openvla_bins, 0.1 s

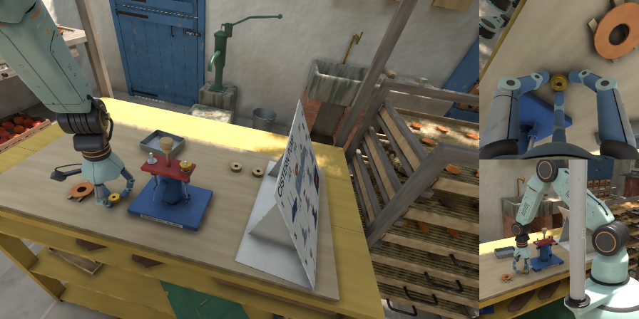R -355 103 628, -11 77 62, -5 -63 77, 38, tips 0 -27 146, 23 13 146, -23 13 146. Base. Camera 547, 11 -77 -63

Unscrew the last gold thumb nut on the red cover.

132 118 119 128 131 130 71 128 128 128 128 128 128 128 128 128 128 128 128
